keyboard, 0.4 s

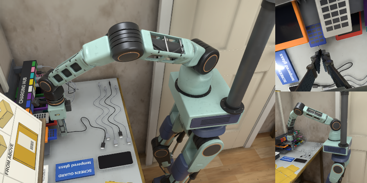R -290 874 700, 0 100 0, -22 0 98, 7. Base. Camera 929, 2 67 74, 100 -3 0

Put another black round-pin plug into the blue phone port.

> a9 s2 x7
